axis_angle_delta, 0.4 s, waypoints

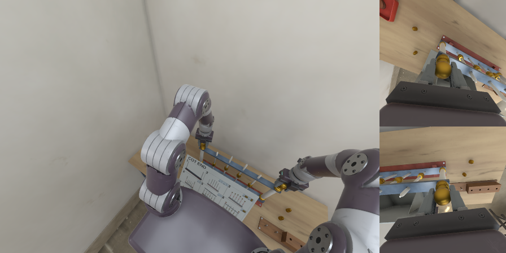R 431 -231 277, -1 0 -100, 10 -100 0, 36. L 434 219 277, 1 0 -100, 29 -96 0, 35. Base. Camera 9 42 969, 55 36 -76, 55 -84 0

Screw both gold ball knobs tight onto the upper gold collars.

right position: 0.1 0.1 0.0; rotation: 0.08 0.14 0.99 0.3; gripper: 4.7
left position: 0.0 0.0 0.1; gripper: 4.7
base: 0.1 0.0 0.0
